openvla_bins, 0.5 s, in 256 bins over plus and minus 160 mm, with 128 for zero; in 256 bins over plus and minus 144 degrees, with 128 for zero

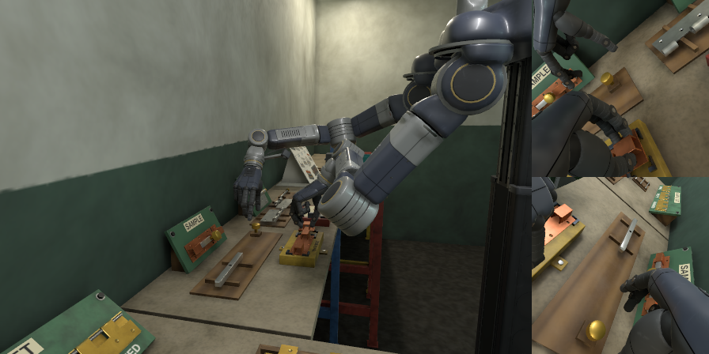R -39 106 1091, 2 99 16, -26 16 -95, 84, tips 15 -8 124, 21 104 125, 5 79 123, -10 40 66, -21 39 59. L 121 136 1054, 1 99 17, 97 4 -26, 14, tips 16 -32 125, 25 -61 125, 7 -61 126, -10 -43 56, -22 -42 50. Base. Camera 1192, -1 -99 -17

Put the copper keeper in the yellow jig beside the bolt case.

128 128 128 128 128 128 255 128 127 127 129 130 127 128 133 127 128 128 128 128 128 128 128 128 128 128 128 128 0 128 128 128 128 128 128 128 128 128 128 128 128 128 128 128 128 128 128
